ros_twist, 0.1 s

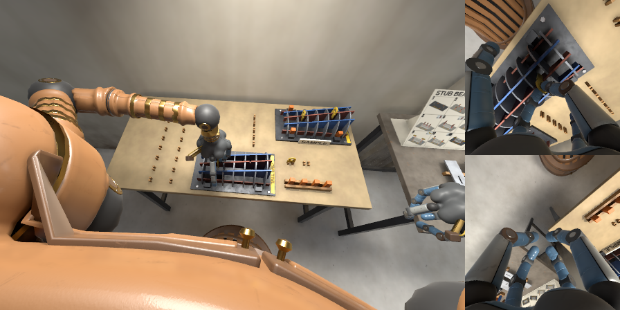R 378 -517 247, 0 0 -100, 97 23 0, 28, tips 0 -24 179, 24 0 179, 0 24 179, -24 0 179. L 440 193 125, 1 -5 -100, -22 97 -5, 3, tips 0 10 179, 115 0 177, 0 -12 179, -115 0 177. Base. Head 17 62. Camera 96 17 867, 45 14 -88, 29 -96 0

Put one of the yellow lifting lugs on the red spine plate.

right_twist: {linear: {x: 0.000, y: 0.000, z: 0.000}, angular: {x: 0.00, y: 0.00, z: 0.00}}
right_gripper: {position: 0.029}
right_thumb: {thumb_x: 0.000, thumb_y: 0.000, thumb_z: 0.000}
right_index: {index_x: 0.000, index_y: 0.000, index_z: 0.000}
right_middle: {middle_x: 0.000, middle_y: 0.000, middle_z: 0.000}
right_ring: {ring_x: 0.000, ring_y: 0.000, ring_z: 0.000}
left_twist: {linear: {x: 0.002, y: -0.010, z: 0.093}, angular: {x: 0.00, y: 0.00, z: 0.00}}
left_gripper: {position: 0.004}
left_thumb: {thumb_x: 0.000, thumb_y: 0.000, thumb_z: 0.000}
left_index: {index_x: 0.000, index_y: 0.000, index_z: 0.000}
left_middle: {middle_x: 0.000, middle_y: 0.000, middle_z: 0.000}
left_ring: {ring_x: 0.000, ring_y: 0.000, ring_z: 0.000}
cmd_vel: {linear: {x: 0.000, y: 0.000}, angular: {z: 0.00}}
head: {pan: 0.00, tilt: 0.00}
